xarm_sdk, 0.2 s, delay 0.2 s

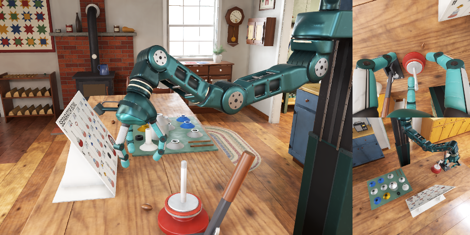R 687 179 214, 0 0 -100, -71 -70 0, 76, tips 0 -46 153, 40 23 152, -40 23 153. Base. Camera 747 836 525, -23 -92 -31, -97 24 0
arm.set_servo_cartesian([686.7, 178.7, 213.9, 180.0, -0.3, -45.4])
arm.set_gripper_position(434)
arm.move_thumb(0.0, -46.0, 152.7)
arm.move_index(39.8, 23.0, 152.3)
arm.move_middle(-40.1, 23.1, 152.5)
base.move(0.0, 0.0, 0.0)

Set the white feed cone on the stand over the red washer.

arm.set_servo_cartesian([686.2, 176.7, 213.9, 180.0, -0.1, -45.5])
arm.set_gripper_position(437)
arm.move_thumb(0.0, -46.1, 153.0)
arm.move_index(40.1, 23.1, 152.4)
arm.move_middle(-40.3, 23.5, 152.5)
base.move(-12.0, 1.4, -13.3)
